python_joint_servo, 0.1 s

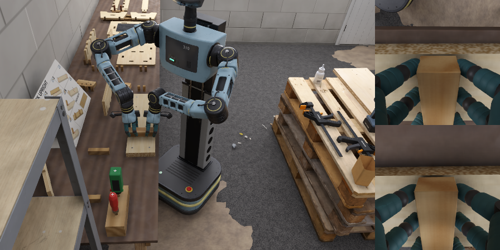R joints 78 32 -102 100 -98 71 30, 414 -70 55, -7 9 -99, -78 -63 0, 33, tips 18 -25 130, 19 24 130, -19 24 130, -19 -25 130. L joints 66 25 -95 112 -123 77 129, 357 -1 53, 11 -13 -99, 78 63 1, 33, tips 19 25 130, 19 -24 130, -19 -23 130, -19 26 131. Torso joints 731. Base. Camera 1245 797 1105, -64 -42 -65, -58 82 5
right.servo_j([1.360, 0.555, -1.775, 1.742, -1.704, 1.231, 0.523])
right.gripper.move(0.033)
right.move_thumb(0.018, -0.025, 0.130)
right.move_index(0.019, 0.024, 0.130)
right.move_middle(-0.019, 0.024, 0.130)
right.move_ring(-0.019, -0.025, 0.130)
left.servo_j([1.153, 0.443, -1.666, 1.963, -2.139, 1.341, 2.255])
left.gripper.move(0.033)
left.move_thumb(0.019, 0.025, 0.130)
left.move_index(0.019, -0.024, 0.130)
left.move_middle(-0.019, -0.023, 0.130)
left.move_ring(-0.019, 0.026, 0.131)
torso.move(0.731)
base.move(0.000, 0.000, 0.000)

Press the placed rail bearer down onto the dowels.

right.servo_j([1.378, 0.535, -1.796, 1.771, -1.755, 1.254, 0.590])
right.gripper.move(0.018)
right.move_thumb(0.018, 0.003, 0.118)
right.move_index(0.019, -0.017, 0.107)
right.move_middle(-0.019, -0.018, 0.107)
right.move_ring(-0.019, 0.017, 0.108)
left.servo_j([1.130, 0.443, -1.682, 1.943, -2.166, 1.304, 2.251])
left.gripper.move(0.018)
left.move_thumb(0.019, -0.005, 0.117)
left.move_index(0.019, 0.017, 0.107)
left.move_middle(-0.019, 0.017, 0.107)
left.move_ring(-0.019, -0.017, 0.107)
torso.move(0.729)
